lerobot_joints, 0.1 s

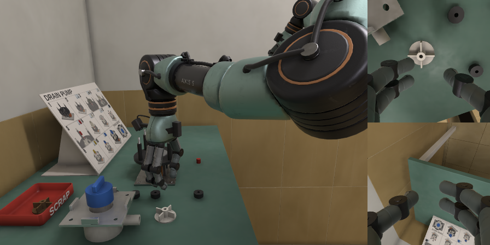R joints 13 -3 132 -3 -112 -146, 505 -231 312, 54 0 -84, -68 58 -44, 24, tips 0 -21 145, 12 20 146, -12 20 146. L joints -4 39 103 39 -96 113, 399 415 94, 0 0 -100, 26 -97 0, 34, tips 0 26 145, 12 -25 147, -12 -25 147. Torso joints 823. Base. Camera -8 730 349, 71 -66 -24, -68 -73 -3
{"right_j1.pos": 13.2, "right_j2.pos": -2.6, "right_j3.pos": 132.1, "right_j4.pos": -2.8, "right_j5.pos": -112.4, "right_j6.pos": -146.2, "right_grip.pos": 19, "right_thumb_x.pos": 0.0, "right_thumb_y.pos": -20.9, "right_thumb_z.pos": 145.5, "right_index_x.pos": 11.5, "right_index_y.pos": 20.3, "right_index_z.pos": 146.3, "right_middle_x.pos": -11.5, "right_middle_y.pos": 19.7, "right_middle_z.pos": 146.3, "left_j1.pos": -4.3, "left_j2.pos": 39.0, "left_j3.pos": 102.9, "left_j4.pos": 38.9, "left_j5.pos": -95.6, "left_j6.pos": 113.1, "left_grip.pos": 27, "left_thumb_x.pos": 0.0, "left_thumb_y.pos": 26.5, "left_thumb_z.pos": 145.4, "left_index_x.pos": 11.5, "left_index_y.pos": -24.8, "left_index_z.pos": 146.7, "left_middle_x.pos": -11.5, "left_middle_y.pos": -25.1, "left_middle_z.pos": 146.8, "t1.pos": 822.6, "forward.pos": 0.0, "left.pos": 0.0, "turn_left.pos": 0.0}

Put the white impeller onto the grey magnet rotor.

{"right_j1.pos": 13.3, "right_j2.pos": -2.5, "right_j3.pos": 132.1, "right_j4.pos": -2.7, "right_j5.pos": -112.4, "right_j6.pos": -146.1, "right_grip.pos": 19, "right_thumb_x.pos": 0.0, "right_thumb_y.pos": -21.6, "right_thumb_z.pos": 145.3, "right_index_x.pos": 11.5, "right_index_y.pos": 20.6, "right_index_z.pos": 146.2, "right_middle_x.pos": -11.5, "right_middle_y.pos": 20.1, "right_middle_z.pos": 146.4, "left_j1.pos": -4.7, "left_j2.pos": 36.2, "left_j3.pos": 98.7, "left_j4.pos": 36.0, "left_j5.pos": -92.0, "left_j6.pos": 112.3, "left_grip.pos": 27, "left_thumb_x.pos": 0.0, "left_thumb_y.pos": 26.6, "left_thumb_z.pos": 145.4, "left_index_x.pos": 11.5, "left_index_y.pos": -24.3, "left_index_z.pos": 146.6, "left_middle_x.pos": -11.5, "left_middle_y.pos": -25.2, "left_middle_z.pos": 146.8, "t1.pos": 822.5, "forward.pos": 0.2, "left.pos": 0.0, "turn_left.pos": 0.0}
